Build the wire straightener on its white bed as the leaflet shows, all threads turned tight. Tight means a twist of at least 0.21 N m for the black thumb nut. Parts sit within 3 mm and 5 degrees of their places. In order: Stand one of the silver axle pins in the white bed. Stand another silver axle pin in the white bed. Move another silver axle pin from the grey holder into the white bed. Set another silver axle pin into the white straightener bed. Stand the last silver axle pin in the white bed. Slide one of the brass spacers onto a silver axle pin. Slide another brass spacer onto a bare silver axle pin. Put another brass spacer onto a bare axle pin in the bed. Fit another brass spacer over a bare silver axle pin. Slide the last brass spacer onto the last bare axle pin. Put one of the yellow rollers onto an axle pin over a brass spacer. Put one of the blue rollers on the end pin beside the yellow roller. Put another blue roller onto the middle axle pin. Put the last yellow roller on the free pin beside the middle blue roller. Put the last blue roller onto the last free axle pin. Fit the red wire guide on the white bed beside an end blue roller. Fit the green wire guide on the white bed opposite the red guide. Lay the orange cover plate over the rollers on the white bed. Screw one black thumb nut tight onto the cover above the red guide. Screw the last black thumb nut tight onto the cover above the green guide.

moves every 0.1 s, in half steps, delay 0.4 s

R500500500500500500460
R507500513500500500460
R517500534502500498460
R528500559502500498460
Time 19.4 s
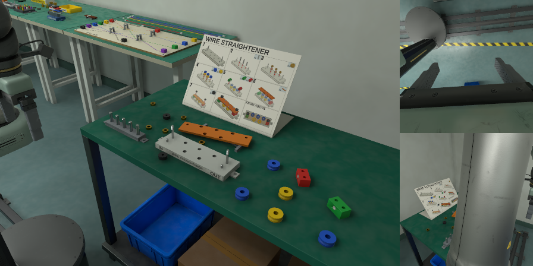C532 R405593398500600500578500437110e352499463

R536500580504500498474
R543502593504498496500
R545504595504500496500
R545506595504500496500
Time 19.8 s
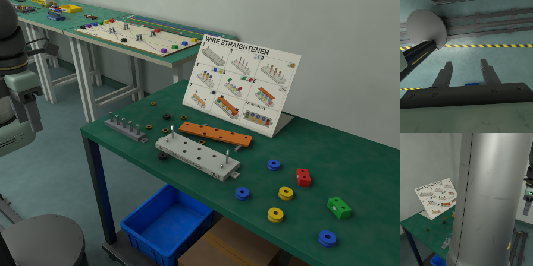C532 R407593403501600501578500437040e352499464

R543508595504498496500
R543508595504498496500
R545512595504500496500
R545516595506500497500
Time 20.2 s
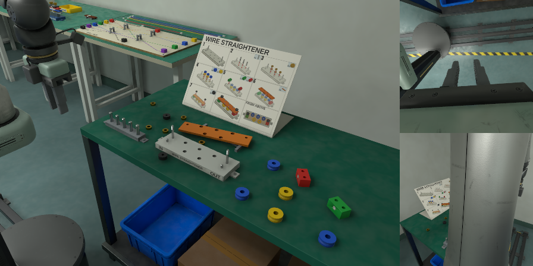C532 R417594423503600504578500437028e348498468

R543518593506500497500
R543524591504500496500
R543528591504498496500
R541534589504498496500
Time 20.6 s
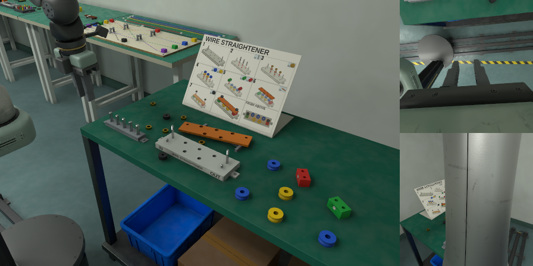C532 R427596445505600507578500438028e348497471

R540540586504500496500
R538552582504500496500
R535564574504500496500
R528574559504500496500
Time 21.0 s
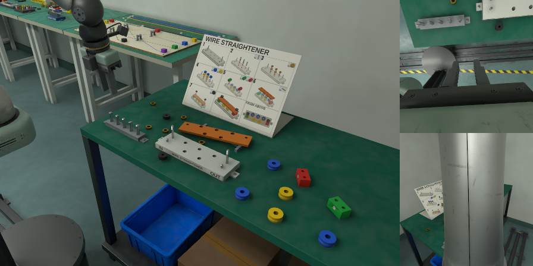C532 R437603468508599510579500438028e356499475

R520584544
R511578527
R505560513
R502534502
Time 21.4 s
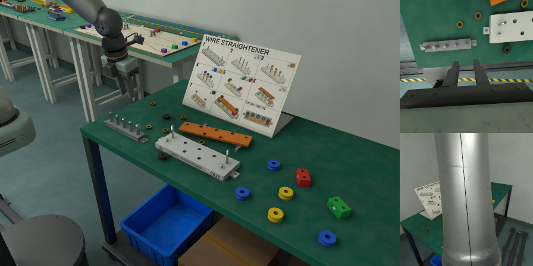C532 R444615483510599513579500438028e365502478

R500512498
hold
hold
R502504498
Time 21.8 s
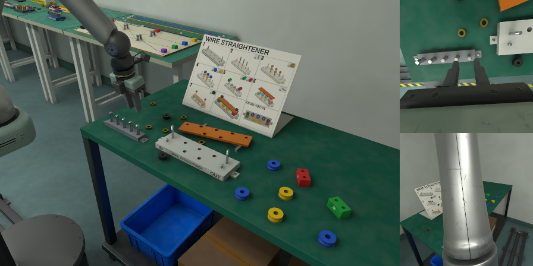C532 R447630488510599514579500438028e376507481

R502522496
R505544492
R505558494
R502560498
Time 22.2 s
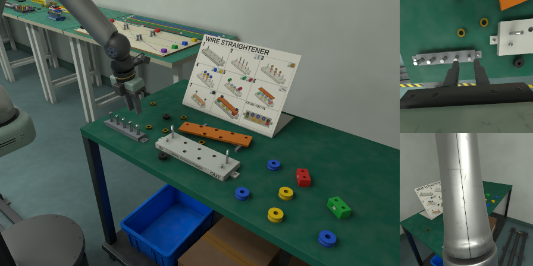C532 R447631488510599514579500438028e377508481

R500550498
R500536500
R500520500
hold
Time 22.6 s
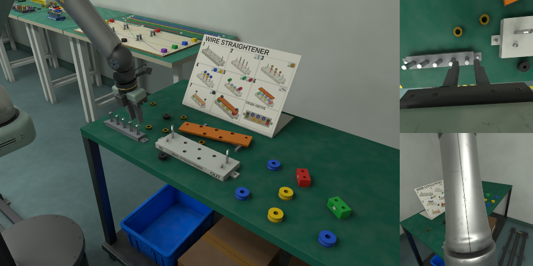C532 R448641487510599514579500438028e384512480

hold
hold
R500500500500500500472
hold
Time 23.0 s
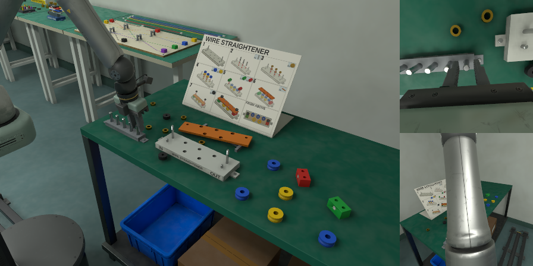C532 R448648487510599514579500438028e390516479

hold
hold
R500486500
R500464500
R500440500
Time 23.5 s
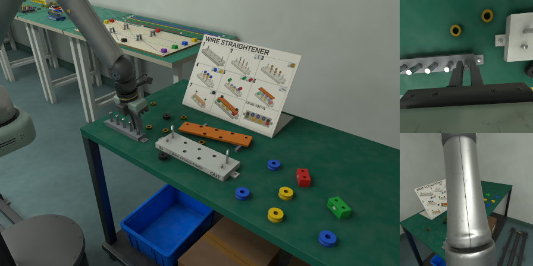C532 R448648487510599514579500438011e390516479

R500418500
R500416500
R500434498
R502462500
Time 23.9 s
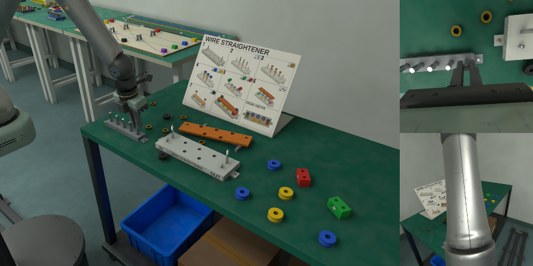C532 R447644487510598514579500438011e387514480

R500486500
R500498500
hold
hold
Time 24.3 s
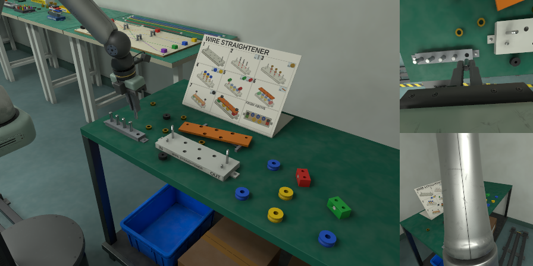C532 R447627486511598514579500438011e376507480

B500497500
B500489500
B500477500
B501465500
B501455500
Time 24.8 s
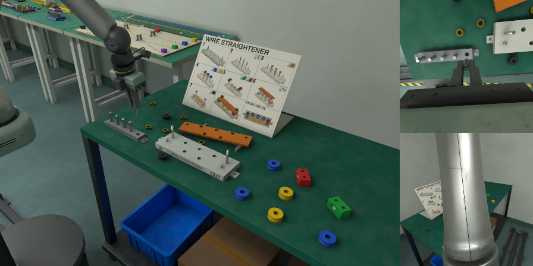C532 R448625486510599514579500438011e375506480

B500448499
B501442499
B501438500
B501437500
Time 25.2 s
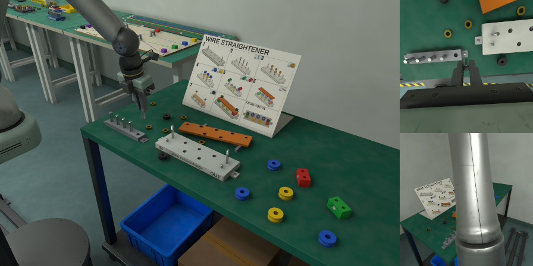C532 R457625479511599514579500438011e382506475

B501439499
B501443499
B501448500
B500456500
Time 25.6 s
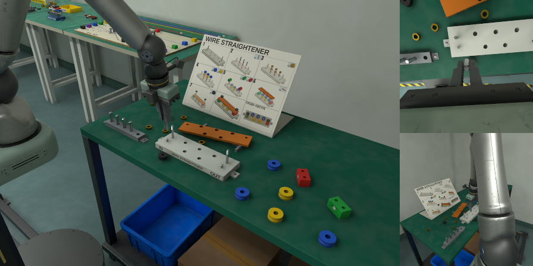C532 R478625463510599514579500438011e402506459

B501466500
B501477500
B500488500
hold
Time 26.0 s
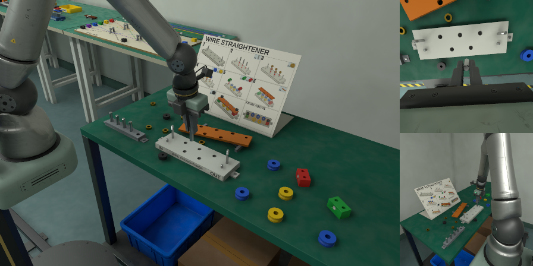C532 R497626447510599514579500438011e422506443

hold
hold
hold
R502500502
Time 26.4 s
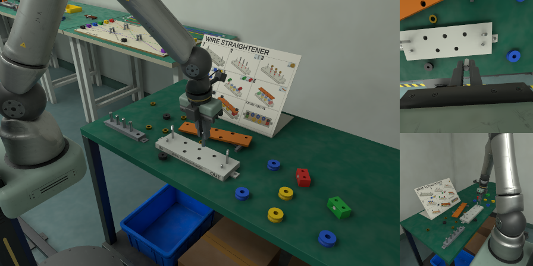C532 R504625442510599514579500438011e431506436

R511500513
R522504526
R532518541
R538532548
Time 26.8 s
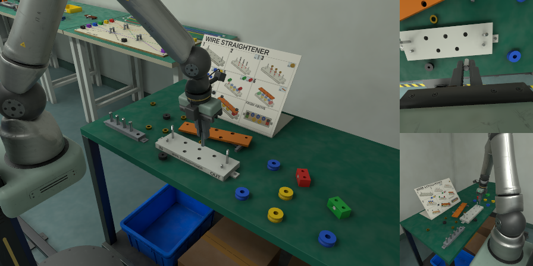C532 R504625442511599514578500438011e431506436

R532550539
R522560526
R511554513
R504538504
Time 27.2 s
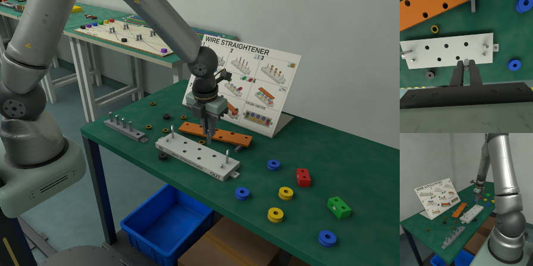C532 R509628449510599514579500438011e435509438

R498518500
hold
hold
hold
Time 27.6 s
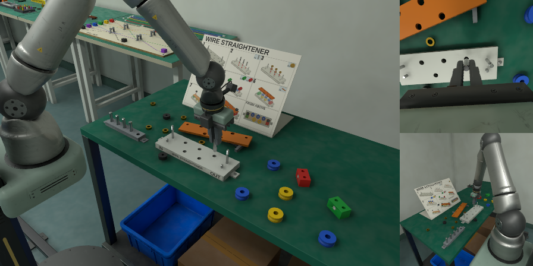C532 R514641454510599514578500438011e446516442

R500504500
R500510500
R500516500
R500520500
R500520500
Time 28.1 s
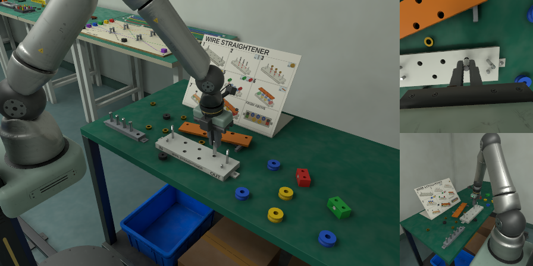C532 R513641454511599514578500438011e446517442

R500516500
R500510500
hold
hold
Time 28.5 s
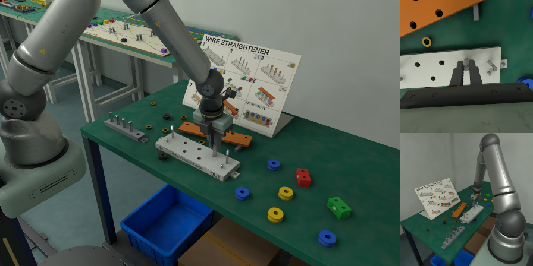C532 R513645454510599514579500438011e449519442

R500502500500500500517
hold
hold
R500500498
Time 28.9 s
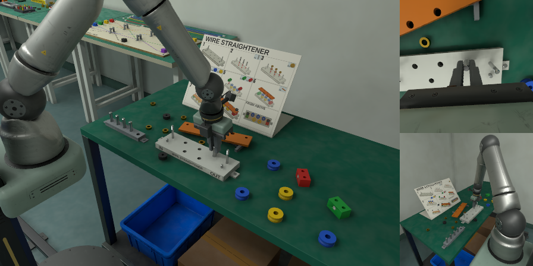C532 R513647454511599514579500438011e450519442

R500486498
R500464500
R489454507
R470458517498500502500
R443472531496500504500
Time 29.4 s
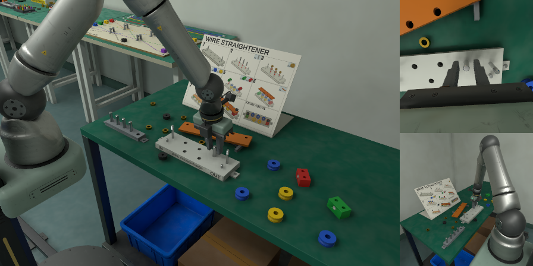C532 R513647454510599514579500438028e449519441

R420484541496500504500
R407494547496500504500
R403498551496500504500
R405500551493500505500
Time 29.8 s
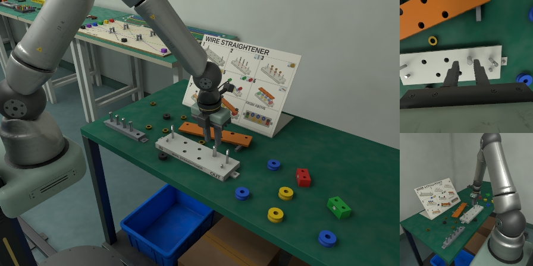C532 R510638455510599513578500438028e443514443

R405500549493500505500
R405500551495500506500
R403500549495500506500
R405500549496500504500
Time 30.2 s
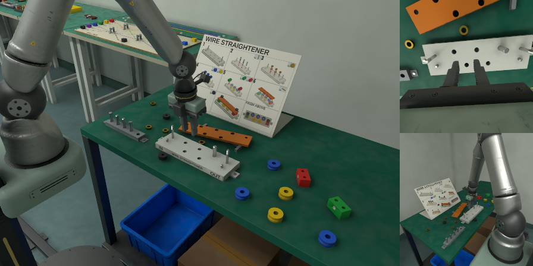C532 R491636466508599510578500438028e431508448

R405500551496500504500
R405502551493500505500
R407502549493500507500
R422516541495500506500
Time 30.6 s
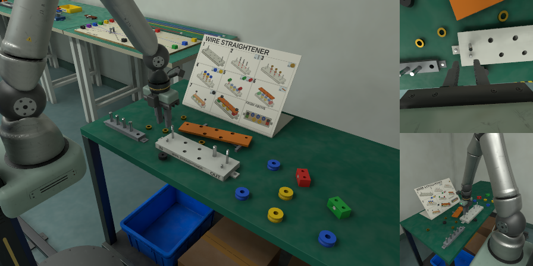C532 R467636478504600505578500438028e416503453

R447542527
R472554515
R489546507
R496528500
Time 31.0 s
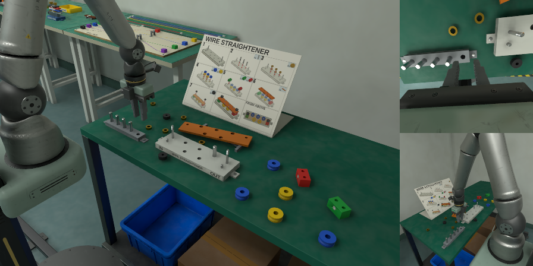C532 R448637488501600501578500438028e409502456

R500512500
hold
hold
hold
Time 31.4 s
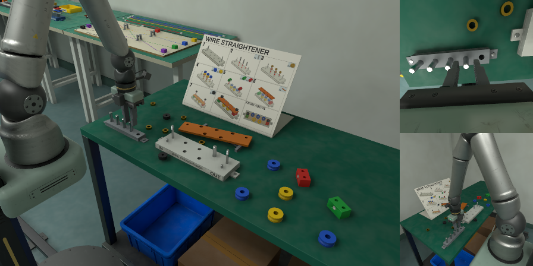C532 R440647492500600500578500438028e413506466

R500500500500500500472
hold
hold
hold
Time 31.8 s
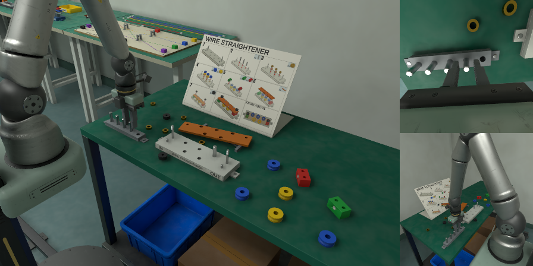C532 R440648492500600500578500438028e414506466

R500488498
R500468498
R511456493
R528456483
R547468468
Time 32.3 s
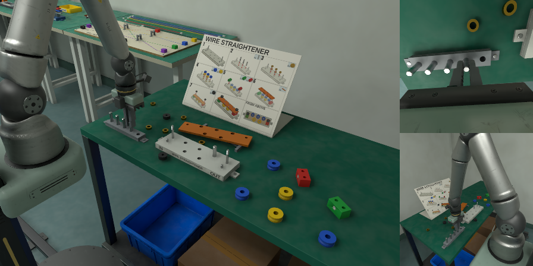C532 R440648492500600500578500438011e414506466

R567486454
R579498447
R582500444
R582500444
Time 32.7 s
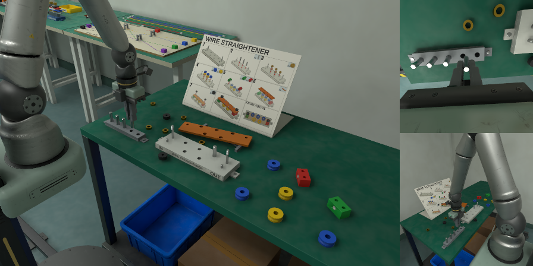C532 R443640490500600500578500438011e409503459

R582502446
R582502446
R580502443
R582502446e543518494
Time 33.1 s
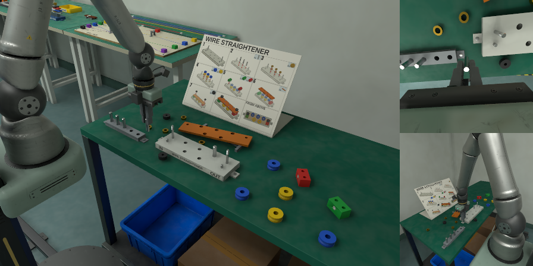C532 R462638477499600500578501438011e419504454

R582502446
R579504447
R578506445
R563510456
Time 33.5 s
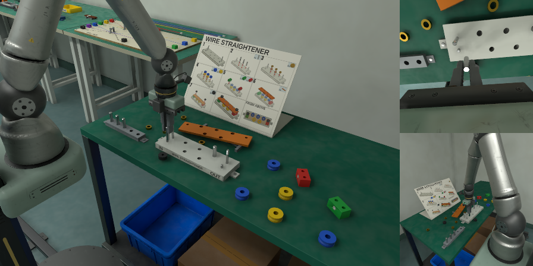C532 R480638465499600500578501438011e429508452

R541516472
R519514488
R506506497
hold
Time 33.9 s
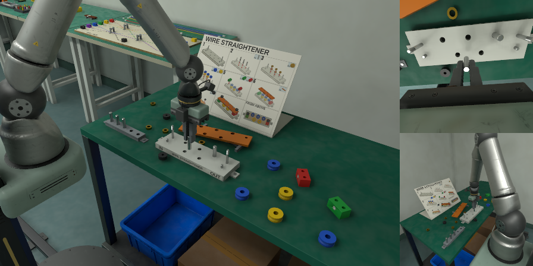C532 R495639454499600500578501438011e437512449

hold
hold
hold
hold
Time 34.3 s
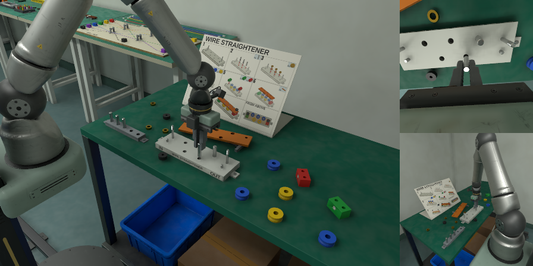C532 R501641450500600500578500438011e442515448

hold
R498500502
hold
R500500500
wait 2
R500504500
R500510500
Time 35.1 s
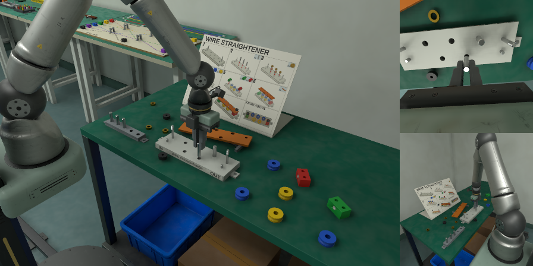C532 R501642450500600500578500438011e442514448

R500516500
R500518500
R500520500
R500518500
R500510500
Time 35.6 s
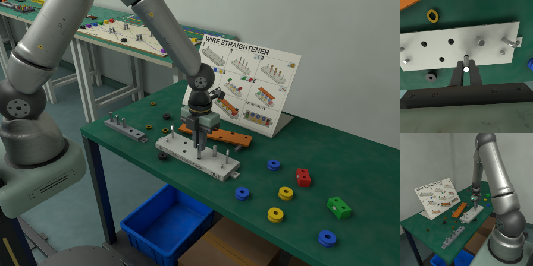C532 R501644450500600500578500438011e443515449

hold
hold
R500502500500500500517
hold
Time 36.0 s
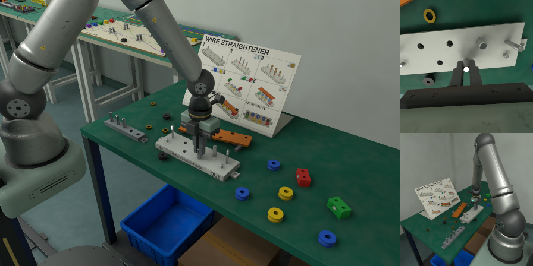C532 R501647450500600500578500438011e445517449

hold
hold
R500488498
R500468498
R491458505
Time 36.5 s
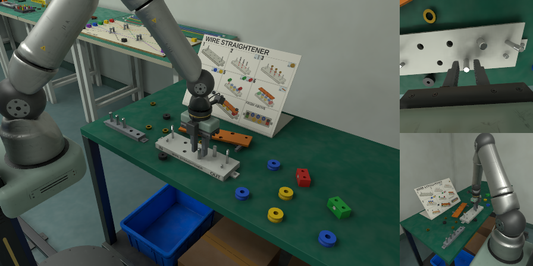C532 R501647451500600500578500438028e445517449

R478464516
R459476530
R437488546
R422494555
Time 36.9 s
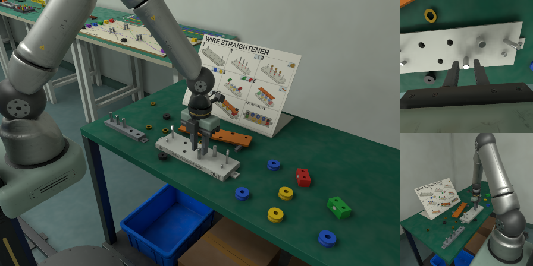C532 R501644450500600500578500438028e443516448

R416498556
R416498556
R418498558
R418500558
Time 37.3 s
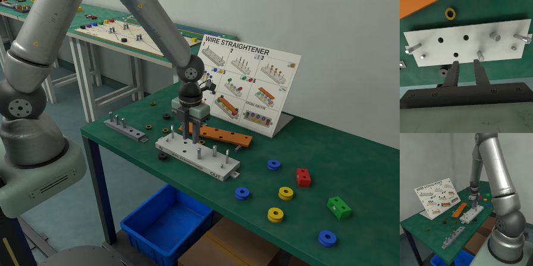C532 R492638457500600500578500438028e434510450

R416500558
R416500556
R416500556
R418502558
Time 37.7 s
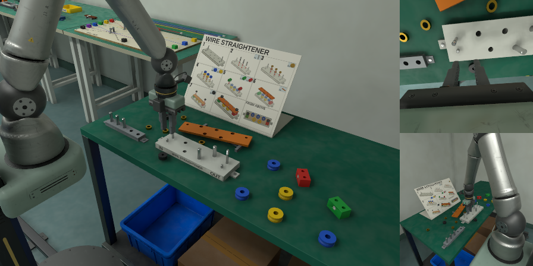C532 R474638469500600500578500438028e423505453

R418502558
R420502555
R425504549
R444516539
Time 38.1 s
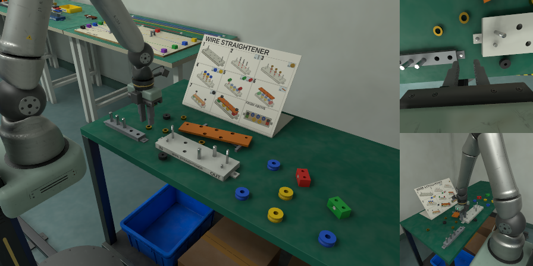C532 R453638484500600500578500438028e411503457

R470536521
R489542509
R498536502
R500524498
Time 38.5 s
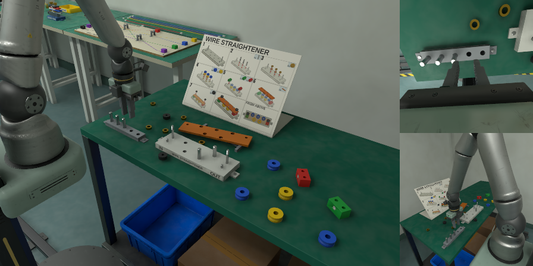C532 R437638494500600500578500438028e406502460

hold
R500502500
hold
hold
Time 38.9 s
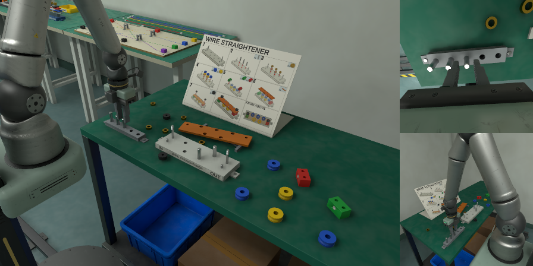C532 R433646497500600500578500438028e409506468

R500500500500500500472
hold
hold
hold
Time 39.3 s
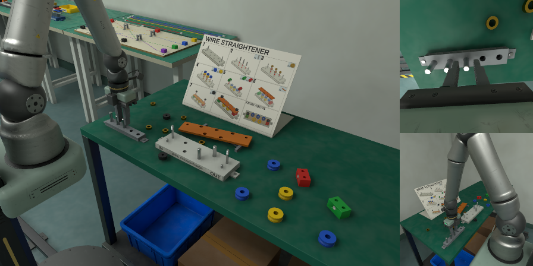C532 R433648497500600500578500438028e410506469

R500486500
R500464500
R513442493
R536426483
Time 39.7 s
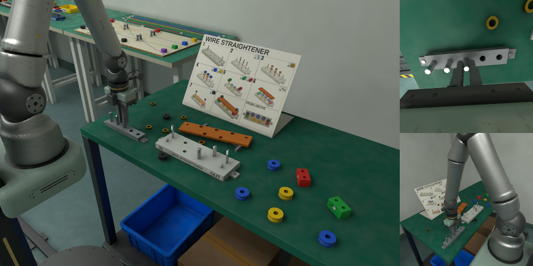C532 R433648497500600500578500438011e410506469

R559428471
R578448461
R591468454
R593482451
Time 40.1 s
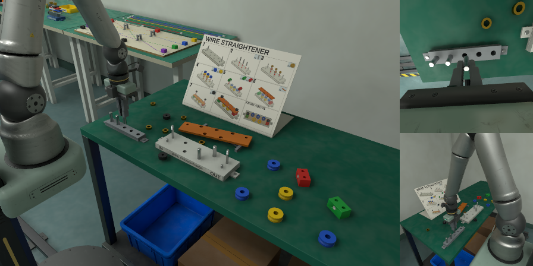C532 R435638496500600500578500438011e406503462

R595490451
R597496453
R595500453
R595504451
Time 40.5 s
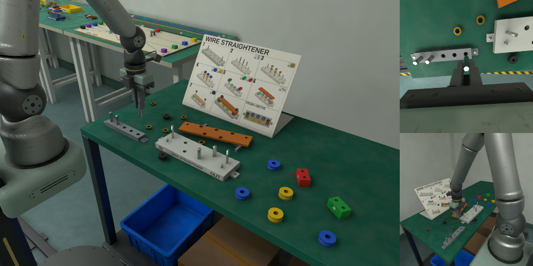C532 R453628487500600500578500438011e406500452

R595510451e557522513
R595516453e561528514
R589526454
R582542458
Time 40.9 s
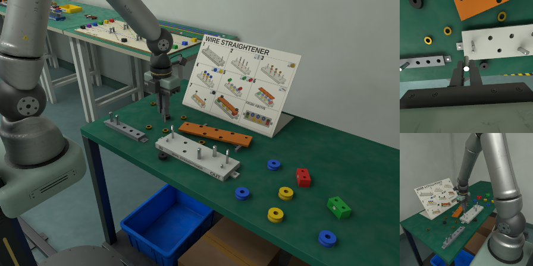C532 R474627476499600500578500438011e415502453

R561552470
R532552483
R511536495
R502516500
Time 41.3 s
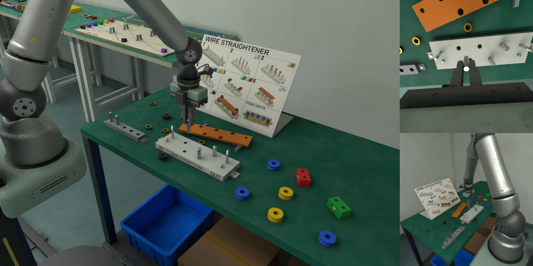C532 R495632466499600500578500438011e429509455

hold
hold
hold
R500504500
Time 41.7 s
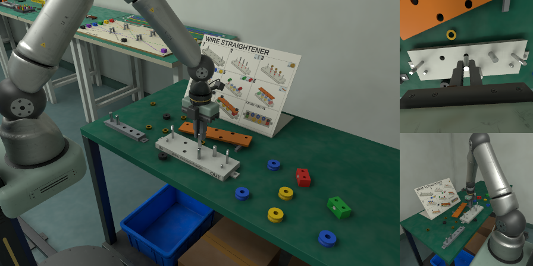C532 R501641463500600500578500438011e440516456

R500510500
R500514500
R500518500
R500520500
R500518500
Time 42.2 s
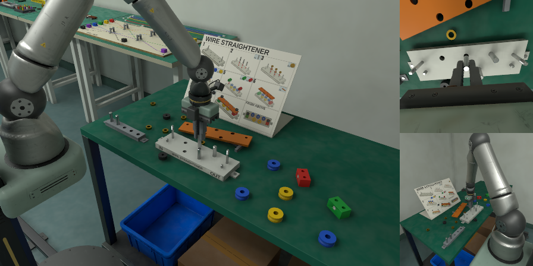C532 R501642463500600500578500438011e441516456

hold
R500502500
hold
hold
